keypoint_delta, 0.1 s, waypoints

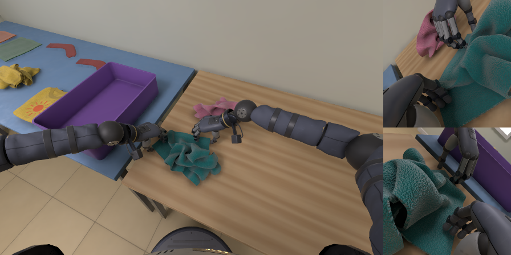R 55 591 386, -8 100 1, -98 -8 19, 46, tips 15 16 124, 21 77 125, 4 77 126, -12 78 122, -28 80 109. L -141 590 363, 6 100 7, -73 9 -68, 45, tips 15 -17 124, 21 -77 125, 4 -77 125, -12 -78 122, -28 -80 109. Base. Head 0 53. Camera 1408, 0 79 61, 100 0 0

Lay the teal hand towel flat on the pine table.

R500505499496501501505501500t500501500i500500500m500500500r500500500l500501500 L500502501499501497505500503t500500500i500501500m500501500r500500500l500499500 B500500500 E500501
